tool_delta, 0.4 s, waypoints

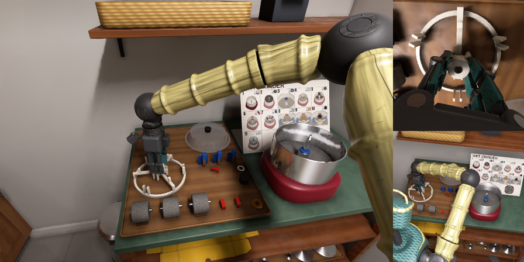R -138 495 512, 0 100 0, 10 0 99, 38. Base. Head 8 34. Camera 565, 0 56 83, 100 0 0

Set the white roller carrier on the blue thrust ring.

R499499494500500501490 B500500500 E500500
